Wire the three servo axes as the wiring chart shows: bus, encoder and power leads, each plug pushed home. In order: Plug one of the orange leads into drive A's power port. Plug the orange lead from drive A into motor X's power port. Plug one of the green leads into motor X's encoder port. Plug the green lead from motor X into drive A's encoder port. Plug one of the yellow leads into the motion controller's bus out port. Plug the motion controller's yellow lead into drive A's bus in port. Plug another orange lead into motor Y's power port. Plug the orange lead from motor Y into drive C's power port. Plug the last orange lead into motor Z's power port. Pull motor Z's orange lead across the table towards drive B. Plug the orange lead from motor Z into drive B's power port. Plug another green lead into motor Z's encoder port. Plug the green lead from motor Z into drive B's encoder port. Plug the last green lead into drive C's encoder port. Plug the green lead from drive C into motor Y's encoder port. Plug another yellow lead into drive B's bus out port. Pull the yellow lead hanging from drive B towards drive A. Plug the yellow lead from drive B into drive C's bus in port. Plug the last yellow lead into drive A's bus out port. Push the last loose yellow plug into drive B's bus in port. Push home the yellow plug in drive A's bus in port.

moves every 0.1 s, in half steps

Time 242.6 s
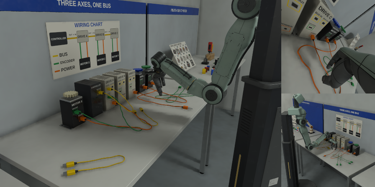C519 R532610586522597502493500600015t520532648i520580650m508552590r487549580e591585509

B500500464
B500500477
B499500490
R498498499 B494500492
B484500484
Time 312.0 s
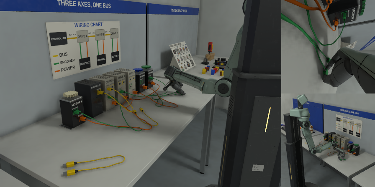C519 R572624626566573519473500596009t519536649i521576651m508552589r487548579e614585534

Rt500504500i501493500
Rt500501500i500497499
Rt501507498i502491497m500500499r500500499
R500500500t502514496i503485495m500499496r500500496
R498490499t502518494i503481493
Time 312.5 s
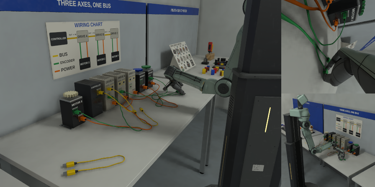C519 R572624626566573519473500596006t520538649i521573650m508552588r487548578e614585534

R495478496500494500500m500500496r500500496
R484462490500484500500t501512497i502487496m500500496r500500497
R474452484500476500500t500508498i501492498m500500496r500500497
R461448477500464500500t501508498m500500496r500501497
R452450469500452500500t501510497i501490497m500500496r500501497
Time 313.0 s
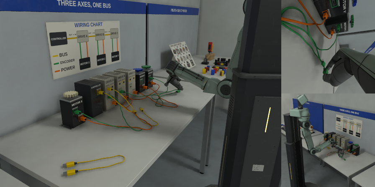C519 R568615624562573528459500591006t519538648i521573650m508552582r487548573e617586531

R441452463500442500500t502512497i502487496m500500496r500501497
R433456461498434499500t502514496i503485495r500501497
R430462459498428499500t502515496i503484495m500501498r500501498
R430468459499426502500t502517495i503482494m500501498r500502498
R433476463499430502500t502518495m500502498
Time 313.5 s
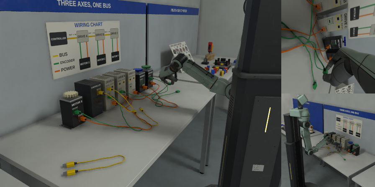C519 R548603614535573559414501551005t519538648i522572650m508553577r487550568e625588525

R434480465499430502500
R435486468499432502500
R436490470499436502500
R436494472497436501500
R435498474497436501500
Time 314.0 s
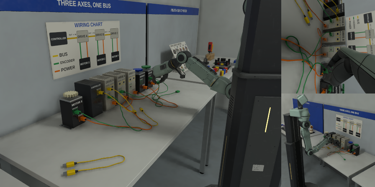C519 R526598604489573568402501483006t519538648i522572650m509554576r487552567e624587527

R434500476497436501500
R435504478497438501500
R438506484497442501500
R443510488497448501500
R446512491498454499500
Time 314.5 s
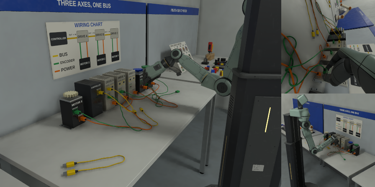C519 R507599598454573551426501433006t519538648i522572650m509554576r487552567e613584538

R451514495498462499500
R456514499498470499500
R461516503497478501500
R466514505497484501500t504518495
R476512506
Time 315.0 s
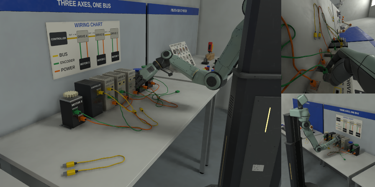C519 R495603597442573537446500416006t519538648i522572650m509554576r487552567e602579548

R485508505500496500500t504516495i502484495
R495504502t502510497i501490497
Rt502508498i501492498
hold
hold
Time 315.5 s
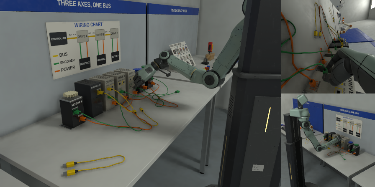C519 R493604598442573535448500415007t520538649i521573651m509554576r487552567e601578549

R500500500
R497500503498500499500
R493498506496498501500
R490498509495496502500
R488498510497496503500
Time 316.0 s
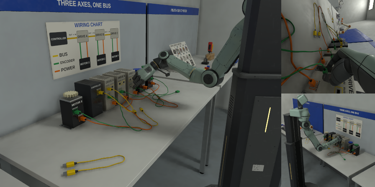C519 R491604599441574533449497414007t521538649i521573651m509554576r487552567e599577551

R488500509497498501500
R492500505
R494498504
R499498504
R499498504
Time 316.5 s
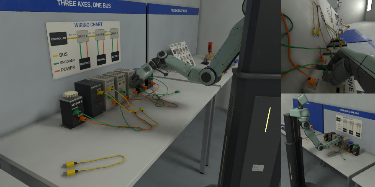C519 R489604601440574531450496413007t521538649i521573651m509554576r487552567e597575553

R496500499
R497502497
R498504499t500510497i501489497
R499504502t500512497i502487496
R499502504t500514496i502486495
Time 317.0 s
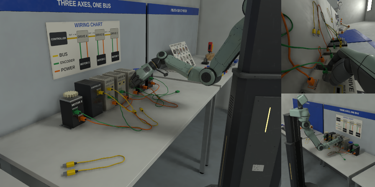C519 R489604600440574531450496413006t521538649i521573651m509554576r487552567e597575553

R499500504t500515496i502484495
R496500505t501517495i503483494
R494498504t501518494i503482494
hold
hold
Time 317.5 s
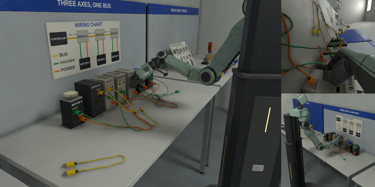C519 R489604601440574531450496413006t521539648i521573650m509554576r487552567e597575554

hold
R494500504t502525491i504474490
R493500506t502529489i505471488
R491500507500498500500i506470487
R488500510502496501500
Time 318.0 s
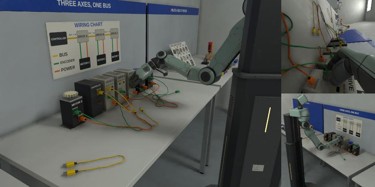C519 R488604601440574531451496413005t521539648i522572650m509554576r487552567e596574555

R486502510505494498500
R485502512508496496500
R484502515497498503500
R483502517488498509500
R484500513497498503500
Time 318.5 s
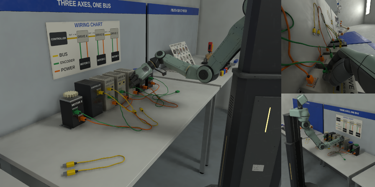C519 R487604602439574528454495411005t522539648i521572650m509554576r487552567e594572557

R481500512510500497500
R481502512510502497500
hold
R483502513502500501500
hold
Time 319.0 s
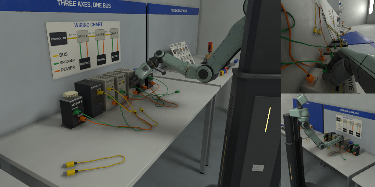C519 R487604602440575529455499411005t523539648i521572650m509554576r487552567e593572557

hold
R488502509501506503500t500521493i504477492
R496502505499508504500t500507498i501492498
R499502502497508503500t501500500i500501500
R502500501497506503500t501500500
